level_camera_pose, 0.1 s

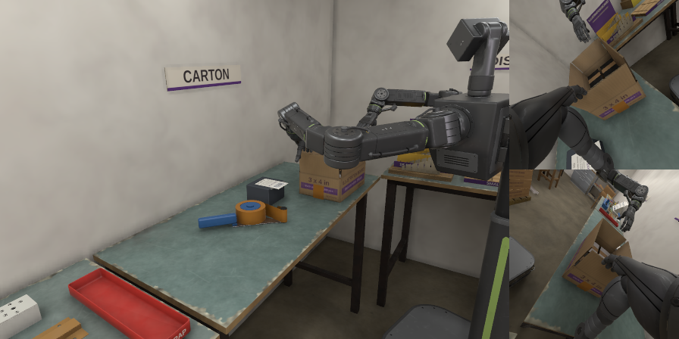R 519 337 1494, 0 100 0, -75 0 -67, 81, tips 13 -31 89, 17 110 89, 3 111 91, -11 111 88, -26 105 71. L 170 336 1177, 0 100 1, -47 0 -88, 81, tips 13 31 89, 18 -110 90, 3 -111 90, -11 -111 87, -26 -105 70. Base. Camera 531, -1 30 95, 100 4 0
R630584624500600500425500433081t500500500i500500500m500500500r500500500l500500500 L542584544500600501453500412081t500500500i500500500m500500500r500500500l500500500 B500500500

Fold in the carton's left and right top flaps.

R630587623l500500499 L543587544500600500453500412081t500500499i500501500l500499499
